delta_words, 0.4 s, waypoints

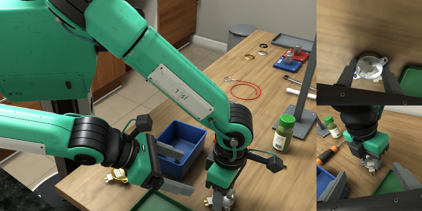R 45 524 504, 85 52 11, 13 -1 -99, 92. L 142 624 518, 0 100 0, -56 0 -83, 48. Camera 641, -1 58 82, 100 1 0

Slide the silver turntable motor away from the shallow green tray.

R right 0 L right 28 up 6 away 17 tipaway 0 close 10
